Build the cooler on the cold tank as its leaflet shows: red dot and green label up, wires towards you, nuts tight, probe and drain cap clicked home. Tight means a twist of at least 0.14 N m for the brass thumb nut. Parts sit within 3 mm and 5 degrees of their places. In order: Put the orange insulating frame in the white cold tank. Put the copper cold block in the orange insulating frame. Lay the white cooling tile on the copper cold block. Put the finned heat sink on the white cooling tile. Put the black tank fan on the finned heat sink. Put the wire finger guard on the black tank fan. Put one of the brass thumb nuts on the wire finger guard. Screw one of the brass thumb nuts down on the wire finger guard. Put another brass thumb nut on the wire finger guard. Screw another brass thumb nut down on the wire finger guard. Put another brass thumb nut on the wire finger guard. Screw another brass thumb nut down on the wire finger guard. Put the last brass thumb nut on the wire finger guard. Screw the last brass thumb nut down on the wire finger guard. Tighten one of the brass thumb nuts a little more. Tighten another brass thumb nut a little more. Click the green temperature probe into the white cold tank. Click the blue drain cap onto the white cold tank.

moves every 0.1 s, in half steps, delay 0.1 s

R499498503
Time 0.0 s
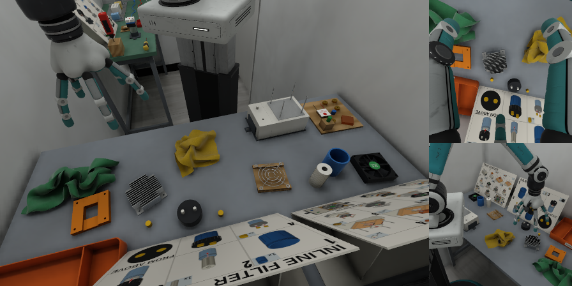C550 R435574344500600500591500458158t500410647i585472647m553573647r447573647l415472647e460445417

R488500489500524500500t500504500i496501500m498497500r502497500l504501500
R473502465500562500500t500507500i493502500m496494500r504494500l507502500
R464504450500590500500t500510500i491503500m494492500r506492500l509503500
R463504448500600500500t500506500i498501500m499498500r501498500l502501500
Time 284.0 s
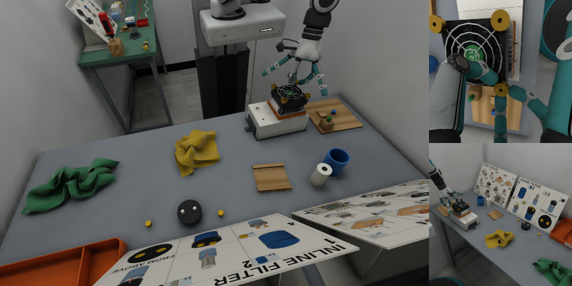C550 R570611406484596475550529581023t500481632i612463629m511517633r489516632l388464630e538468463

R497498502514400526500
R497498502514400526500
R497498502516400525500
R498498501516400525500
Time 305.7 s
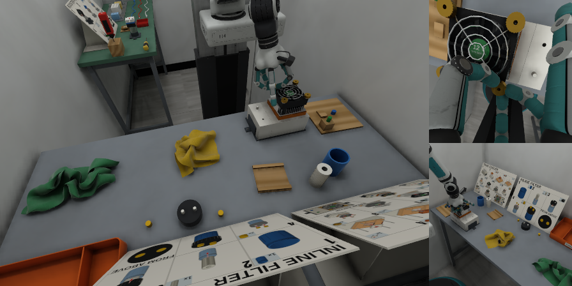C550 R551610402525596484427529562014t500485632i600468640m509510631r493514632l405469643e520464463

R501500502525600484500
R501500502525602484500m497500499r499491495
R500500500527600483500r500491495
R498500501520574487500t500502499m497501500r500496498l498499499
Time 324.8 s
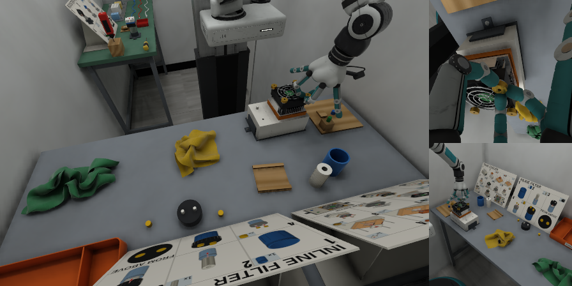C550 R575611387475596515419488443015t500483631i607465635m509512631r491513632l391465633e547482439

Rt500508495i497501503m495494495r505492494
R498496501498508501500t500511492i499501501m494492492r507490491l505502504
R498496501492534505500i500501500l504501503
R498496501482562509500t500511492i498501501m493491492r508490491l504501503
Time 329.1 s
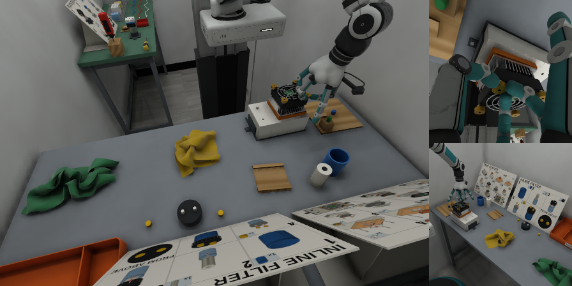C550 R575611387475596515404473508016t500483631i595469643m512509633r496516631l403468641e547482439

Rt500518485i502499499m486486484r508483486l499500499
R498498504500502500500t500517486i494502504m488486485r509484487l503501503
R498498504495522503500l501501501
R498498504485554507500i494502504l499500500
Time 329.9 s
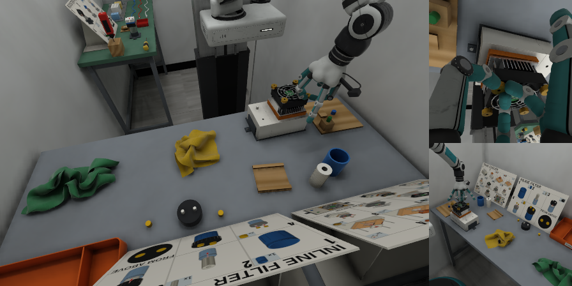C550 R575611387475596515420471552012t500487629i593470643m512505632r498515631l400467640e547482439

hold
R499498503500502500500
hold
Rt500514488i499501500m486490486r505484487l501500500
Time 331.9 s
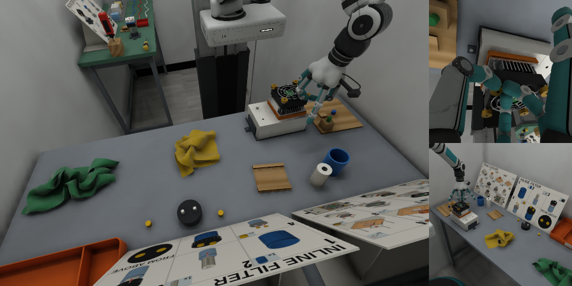C550 R575611386475596515420471553008t500488629i595469642m510502630r502513628l401468640e546482439

Rt500514489i496502502r499484492
Rt500513490i496501502m487493489r498484493
Rt500512491m490493490r498486494
Rt500506496i499500500m494497496r499493498l500500499
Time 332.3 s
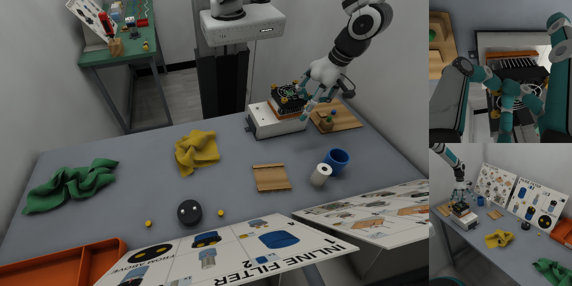C550 R575611386475596515425471559008t500488630i590470645m511501631r503513629l404469642e546482439

R499498506500498500500t500500499i502499499m500500499r500500499l499500499
R499498506505478497500m500501500r499501500
R499500506514448491500t500499499
R498498504519426488500m499501499r498501500
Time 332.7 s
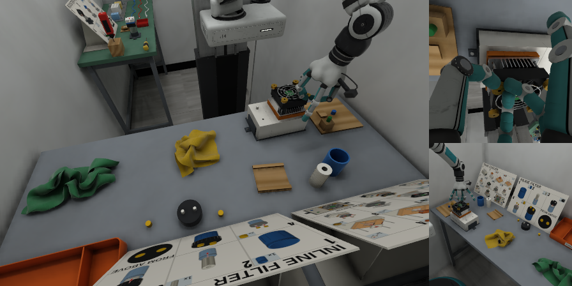C550 R575610387475596515415471543012t500486630i592470644m513503632r503514629l403469641e547482439

R498498504520420487500t500497502i506498497m497502499r497500501l496498497
R499500506515438490500i520494486m492504499r490496503l484495488
R498500504508470495500t500506497i516495489m488497494r495490498l488496491
Rt500514489i505499496m485489487r501485491l498499498
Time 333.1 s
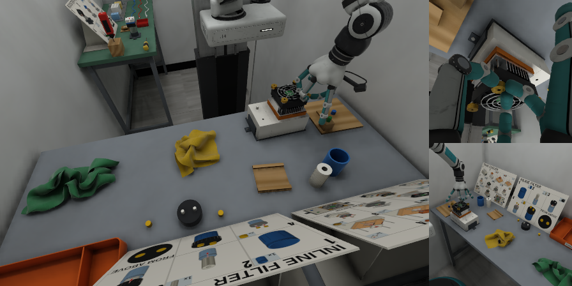C550 R575610386475596515403475501013t500483631i607465634m511506633r498514631l392465633e546482439

R499500506500502500500t500518485m485485483r507482486l505502504
R499500506493522504500i494502505m487486484r507482485l506502505
R499500506486552509500i494502504r508482485l506502504
R497498507481574512500t500516487i494502504m486489486l506502504
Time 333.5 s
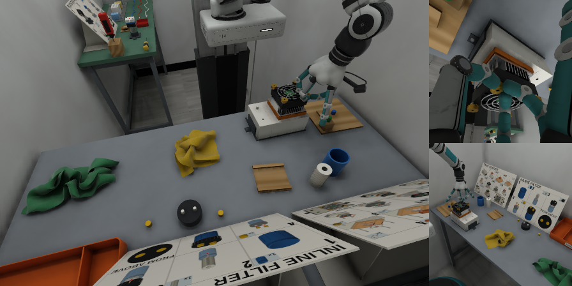C550 R575611386475596515406472519009t500486629i603467638m510502631r500514630l397467638e547482439

R498498508479580511500i495502504m486491488l506502504
R500498507484560508500t500513490i493502504m487493490r503484488l507502504
R500496507490530504500i495502503r501484490l507502504
Rt500512491i498500501m485494489r500485492
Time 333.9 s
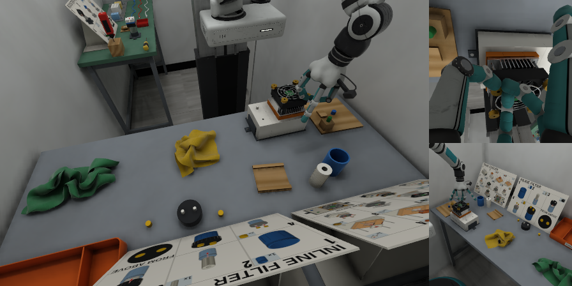C550 R575611386475596515424471559008t500488629i595469643m511499630r504512628l406469643e546482439

R500498507t500511492i498501501m485495490r499486493l504501502
Rt500510493m488495491r500489494
Rt500505497i498501501m494497496r500495497l501500500
Rt500500499i501500500m500500499r500500499l498500499
Rt500499500r499500500
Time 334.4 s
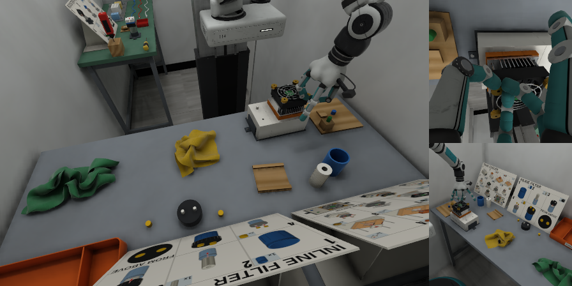C550 R575610386475596515424472559009t500487630i594470643m512499631r505512629l409470644e546482439

Rm499501499r499501500
Rt500499499m499501499r498501500
Rt500499499m499502499r497501500
Rt500495500i502499498m500506499r493505501l497499499
Rt500492502i510496493m501513500r488507503l489496493
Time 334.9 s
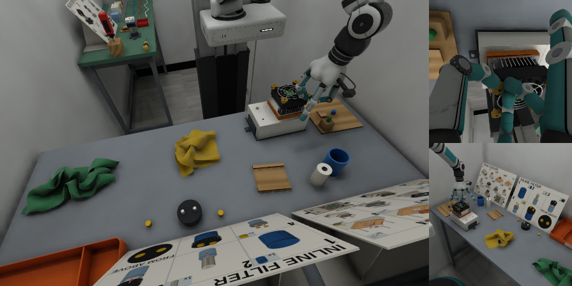C550 R575611387475596515424472559013t500484629i595470643m514501631r504514628l407470643e546482439

Rt500492503i512496491m502515501r487507505l487496491
Rt500497502i513496490m502513501r487502504l489496492
R502480499499500498500t500501501m498508501r494498502l490496492
R508452495497500495500i507498494m497502501l493497494
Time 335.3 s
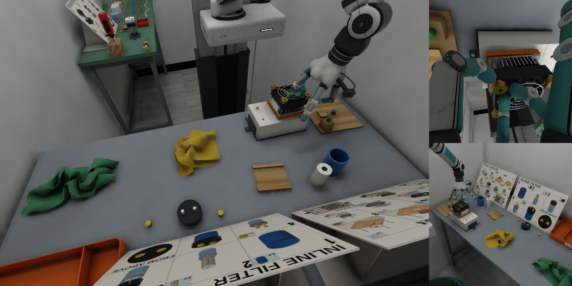C550 R575610387475596515424471559029t500477632i607465634m515516632r489519632l394466635e546481440

R523442488486500478500t500503500m497499501r500498500
R538456486475500457500l497499498
R531476490477500460500i501499499r500499500
R513490494487500480500
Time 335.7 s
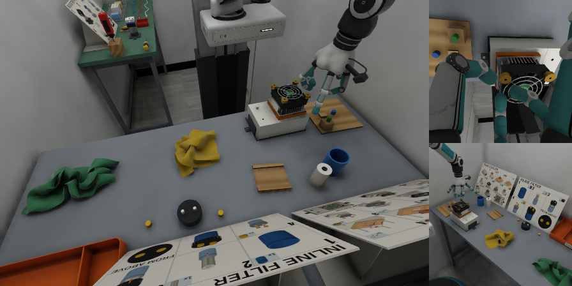C550 R582601384495600503421494561025t500480632i612464630m512517633r488517632l387463629e539474448

hold
Rl499500499
hold
Rt500496503i499501501m502502503r498503503l500501500
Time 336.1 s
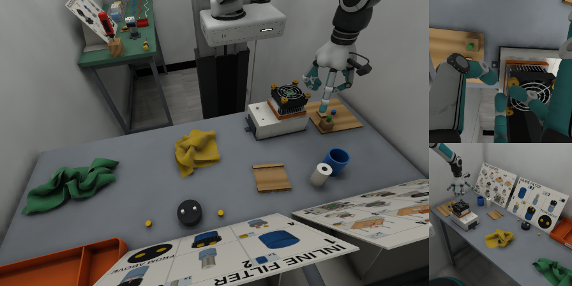C550 R583601383500600499421500561024t500480632i613463629m512517633r488516632l388463630e539473449

Rt500480513i492503507m511516513r489516513l507502506
Rt500455517i482506512m526536517r473536517l516505511
Rt500444512i477507515m535549511r465548511l521507513
Rt500455502i481506511m527537502r473537502l518506509
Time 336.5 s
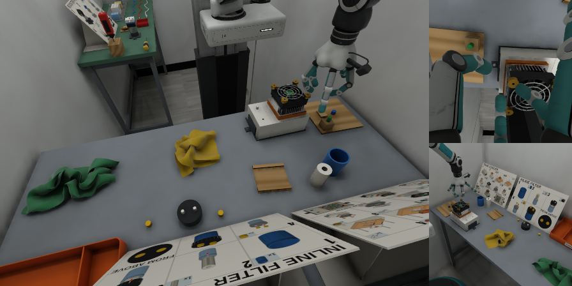C550 R583601383500600499421500561084t500449649i601467638m529540649r471540649l401468640e539473449

Rt500472496m518524496r483524496
Rr492511497
Rm504505498
Rt500499500i498501500r499501499
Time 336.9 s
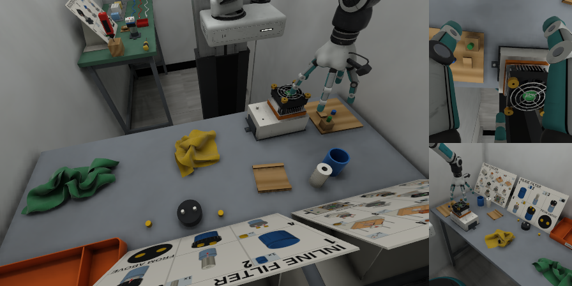C550 R583601383500600499421500561158t500411647i587472646m552572647r448572647l415473647e539473449

R499498503t500509500i495502500m498498500r503496500l503501500
R504496502t500513500i493502500m496495500r505493500l506502500
R506496501t500511500i491503500m494492500r506492500l509503500
R506496501t500507500i491503500m494491500r506492500l510503500
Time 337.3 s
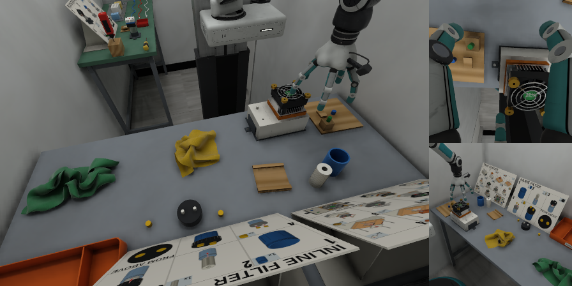C550 R584600383500600499421500561148t500421647i580474647m550568647r451567647l420474647e539473449

R507498503t500505500i490503500m494492500r506492500l510503500
R508498502t500504500i490503500m494492500r506492500l510503500
R508498502t500504500i490503500m494492500r506491500l510503500
R509496504t500505500i489503500m494492500r506491500l510503500
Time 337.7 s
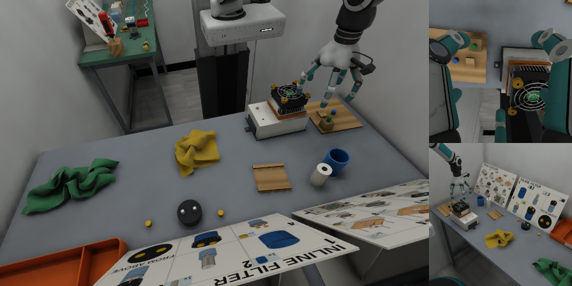C550 R586600383500600499421500561127t500428647i568478647m542558647r459557647l432478647e540474449

R511496503t500506500i489504500m494492500r506491500l510503500
R511496503499498498500t500507500i489504500m494492500r507491500l510504500
R511498503t500508500i490504500m494491500r507491500l511504500
R513498501t500508500i489503500m494491500r507491500l511504500
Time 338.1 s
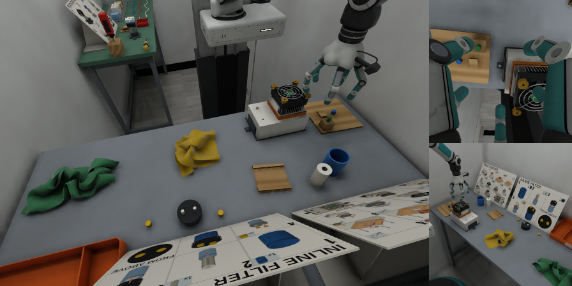C550 R589600383500600499420501560105t500435647i555482647m535548647r466546647l444482647e541474449

R514500503t500509500i489503500m493491500r507491500l511503500
R514500503t500508500i489504500m493491500r507490500l511503500
R515502502502498499500t500509500i489504500m493490500r507490500l511503500
R515502502t500510500i489504500m493490500r507490500l511504500
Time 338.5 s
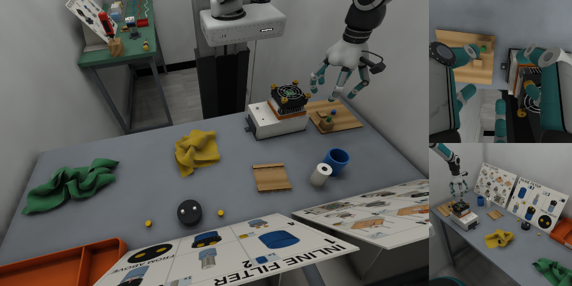C550 R592600384500600499420501560080t500446647i542486647m527538647r474535647l457486647e543475448

R514504503t500511500i489504500m493490500r507491500l511504500
R514504503t500511499i488504499m493491499r507491499l512504499
R514506503t500511499i488504499m493491499r507490499l512504499
R514508503500498500500t500511500i489503500m493490500r503495500l511504500
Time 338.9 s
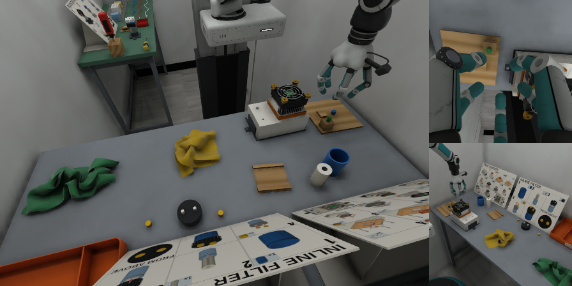C550 R596602384500600500420500560052t500459647i529491647m519526647r483524647l471490647e545477447

R511508503t500511500i495501500m497496500r503496500l505501500
R511508503t500511500i496501500m497496500r503496500l505501500
R510510501t500511500m498497500
R508512502t500504499i491503497m494492497r505494497l509503497
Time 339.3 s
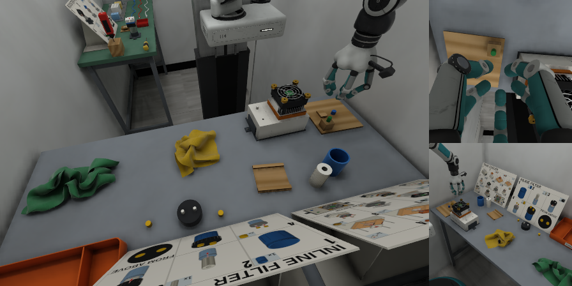C550 R599604384500600500419500559033t500473647i521493647m514520647r487518647l479493647e547479445

R507514503t500513493i479507488m486481488r513482488l521507488
R507514503500498500500t500502500i501500500m500499500r499501500l499500500
R506514501t500504499i497501499m498497498r502497499l503501499
R504514502t500508496i491504494m494491493r507491493l509504494
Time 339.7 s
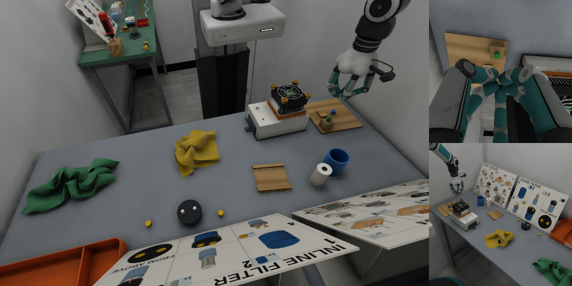C550 R601607384500600500419500558014t500482644i512495643m508511643r492511643l488495643e549481444

R504512502t500498502i507498503m504506503r496505503l493498503
R501512502
R501512502
R501512502499498498500
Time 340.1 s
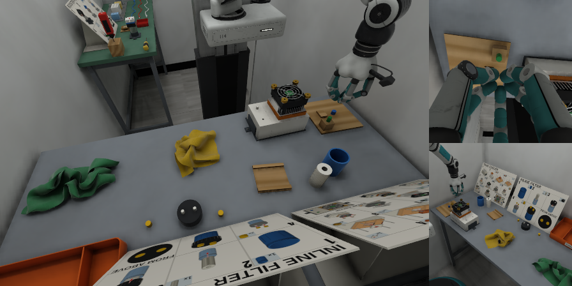C550 R602611384500600500419500558021t500480646i517494645m511515646r489515645l483494645e551482443

R501512502
R498510501
R498508501
R498508501
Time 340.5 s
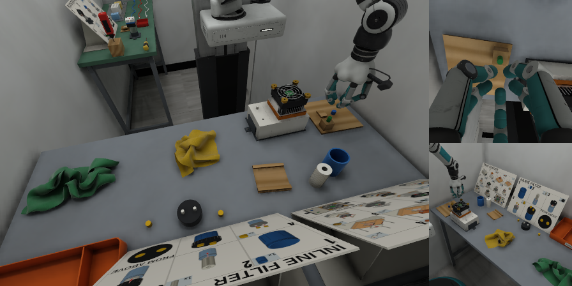C550 R602613384500600500418500558025t500479647i520493646m512517647r488517646l480493646e552483442

R498508501
R498508501
R498506501
R498506501
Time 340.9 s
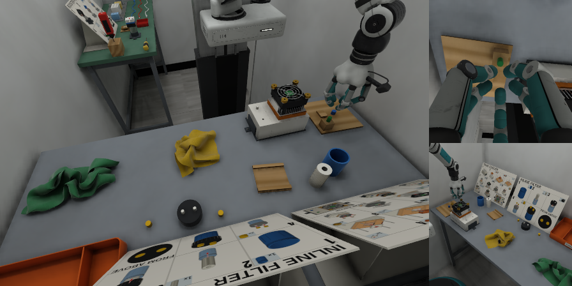C550 R603616384500600500418500558025t500479647i520493646m512517647r488517646l480493646e553484441

R498504501
R497504502
hold
R497500502
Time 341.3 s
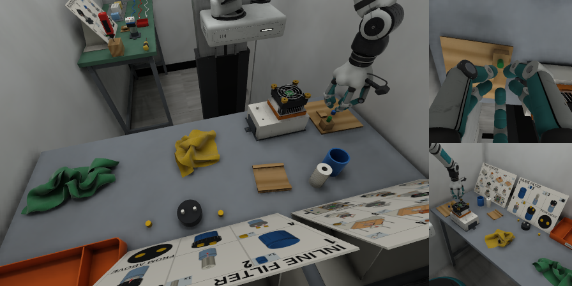C550 R603617384500600500418500558025t500479647i520493646m512517647r488517646l480493646e553485441

hold
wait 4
R498496504
hold
hold
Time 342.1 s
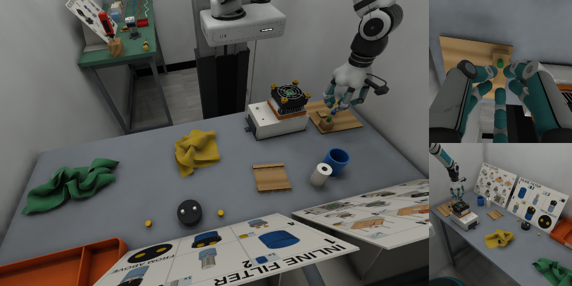C550 R603617384500600500418500558025t500479647i520493646m512517647r488517646l480493646e553485441

R498498501
hold
R498504501
R497526502
R498548504
R498558504
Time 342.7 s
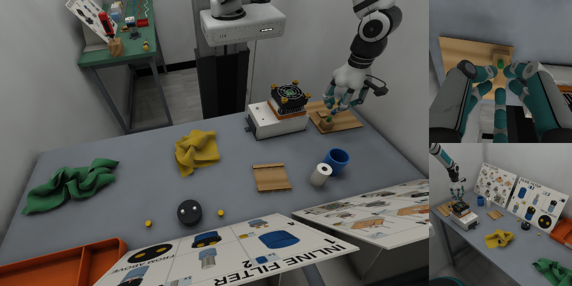C550 R602621384500600500418500558025t500479647i520493646m512517647r488517646l480493646e555487439

R498554504500500500500
R497542502
R497526502t500502500i499501500m499498500r501499500l501501500
R497512502t500505500i496501500m497496500r503496500l504502500
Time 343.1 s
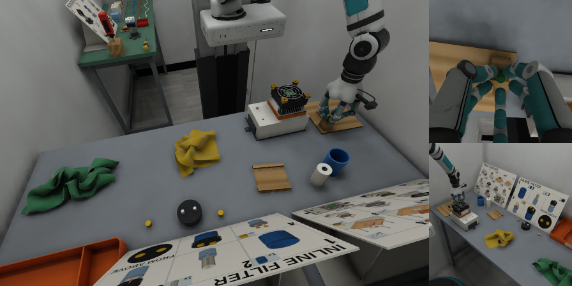C550 R603632385500600500418500558025t500479647i520493646m512517647r488517646l480493646e558492435

Rt500505500
Rt500505500i496501500m497496500r503496500l505501500
Rt500505500i496502500m497496500r503496500l505501500
Ri496502500l505501500
